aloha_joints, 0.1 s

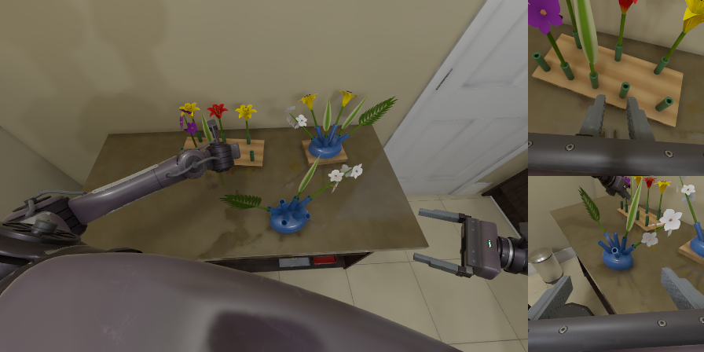R joints -21 70 10 99 -65 46 -164, 389 -288 248, 16 91 -37, 98 -17 0, 110. L joints 16 51 -41 107 -11 -70 -90, 556 306 157, 63 35 -70, 49 -87 1, 26. Torso joints 867. Base. Camera 122 20 745, 53 16 -83, 29 -96 0
[0.283, 0.888, -0.710, 1.860, -0.193, -1.216, -1.573, 0.23, -0.371, 1.220, 0.171, 1.723, -1.131, 0.806, -2.871, 1.00, 0.867, 0.000, 0.000, 0.000]

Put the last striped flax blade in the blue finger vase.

[0.451, 0.922, -0.999, 1.749, 0.073, -1.246, -1.563, 0.23, -0.372, 1.220, 0.172, 1.723, -1.132, 0.807, -2.871, 1.00, 0.867, 0.000, 0.000, 0.000]
